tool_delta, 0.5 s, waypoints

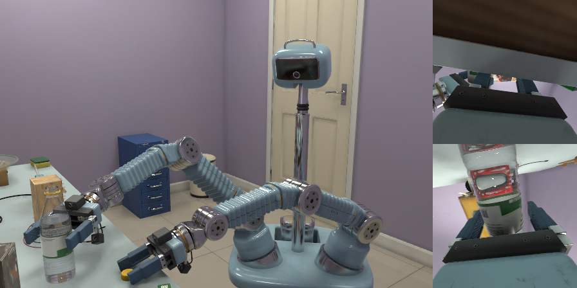R -355 361 748, -28 15 -95, 96 0 -28, 94. L -197 446 766, -80 26 -55, 56 0 -83, 52. Camera 463, 0 21 98, 100 1 0

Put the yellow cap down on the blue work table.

R502500396500500500500 L452499424
